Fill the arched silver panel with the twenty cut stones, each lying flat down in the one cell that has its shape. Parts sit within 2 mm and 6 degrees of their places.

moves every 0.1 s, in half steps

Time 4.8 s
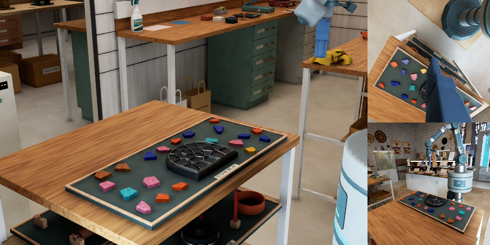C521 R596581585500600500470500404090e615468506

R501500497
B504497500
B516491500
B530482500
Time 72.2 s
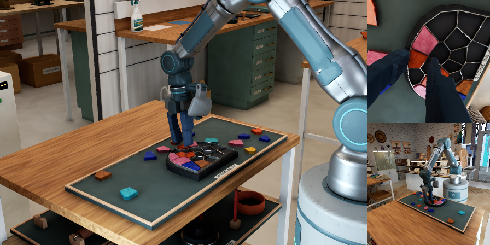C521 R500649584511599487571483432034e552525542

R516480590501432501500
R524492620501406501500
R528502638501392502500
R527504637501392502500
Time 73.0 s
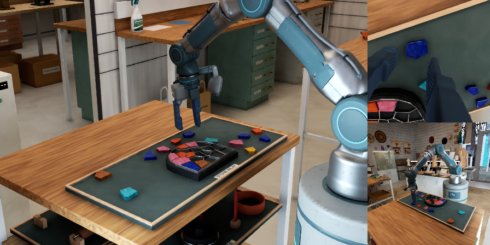C521 R507651626514599503593485533049e554536558

R501502498
hold
hold
R501518496
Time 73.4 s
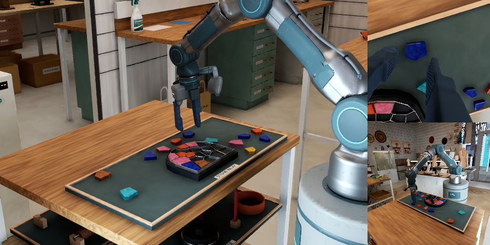C521 R507651626514599504593485534049e553536558

R502534494
R502538494
R501530496
R501518496
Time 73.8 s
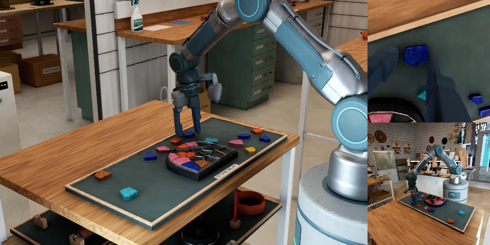C521 R507657626514599504593485534049e552539560

R503512497
hold
hold
hold
R501500496500502500480
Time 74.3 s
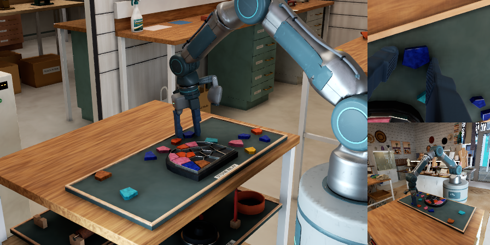C521 R507659626514599504593485534049e552540560

hold
hold
hold
hold
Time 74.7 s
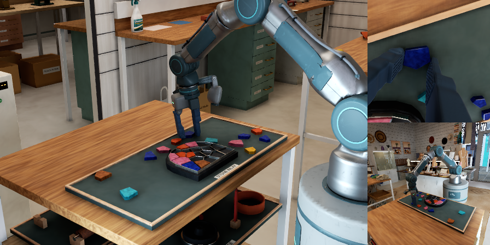C521 R507659626514599504593485533039e552540560

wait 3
R503476497
R504454495500502500500
R502440486500516500500
R499448475500538500500
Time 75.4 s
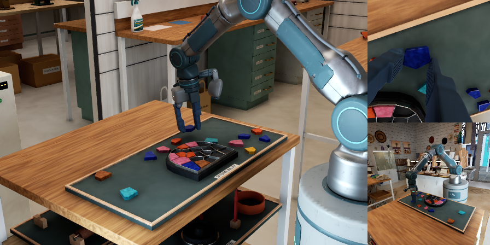C521 R507651625514599503594485529039e553536558

R497468456500570500500
R496488440500596500500
R496500432500610500500
R495500430500612500500
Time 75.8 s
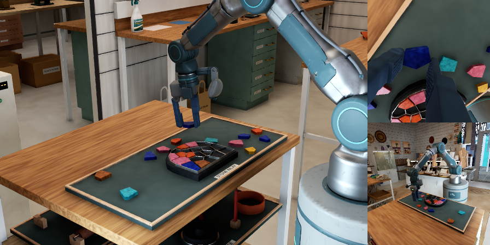C521 R506647615514599495594485470039e554532554

R496500429498612501500
R495500430497612499500
R494500432497614500500
R494500434500614500500
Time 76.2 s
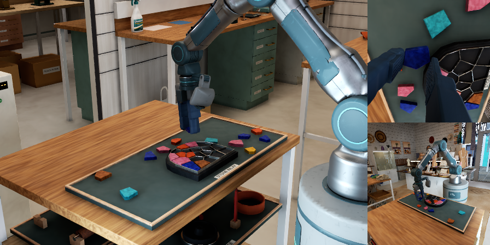C521 R505647601507599486544485412039e556527550

R495500434500612500500
R495500433500612502500
R494500434500612502500
R493498434498612502500
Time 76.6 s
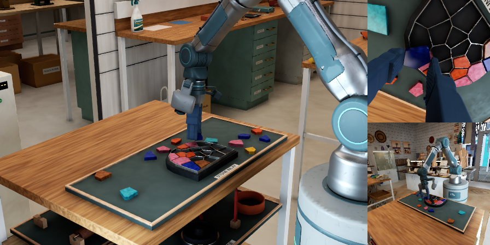C521 R504647590496599485477485404039e560520543

R492500436498612501500
R495500437500612500500
R495500438500612500500
R496500439502610501500
